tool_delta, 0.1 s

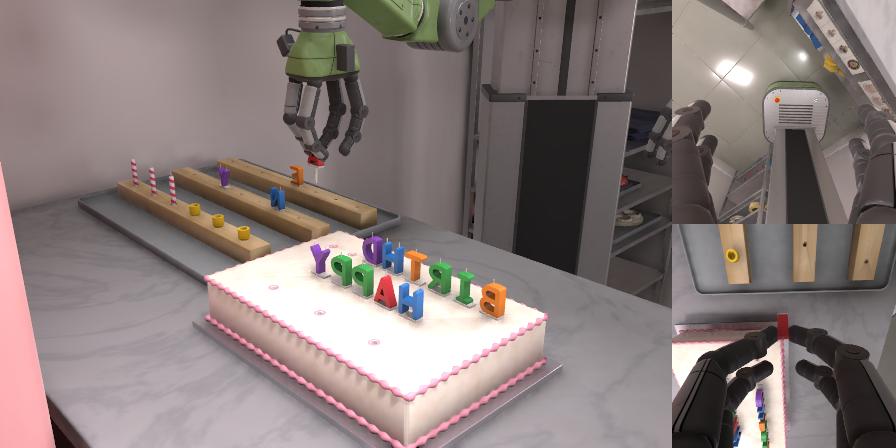R -18 237 904, 0 100 1, 75 -1 66, 5, tips 18 -11 147, 18 10 147, -18 19 147, -18 -19 147. L 504 255 909, 0 100 0, -100 0 4, 126, tips 18 74 147, 18 -74 147, -18 -74 147, -18 74 147. Base. Camera 414, 0 36 93, 100 1 0

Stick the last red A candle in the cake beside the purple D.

R449482501501499500495t500509497i500488495m500500500r500500500 L500500500500500500500 B500500500
